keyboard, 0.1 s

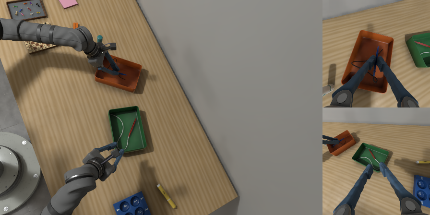R 75 1010 193, 46 72 53, 74 2 -67, 22. L 56 1117 584, 61 78 -9, -14 0 -99, 5. Camera 1186, 23 91 34, 97 -24 0

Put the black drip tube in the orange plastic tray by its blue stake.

L> a1 f10 w1 x2
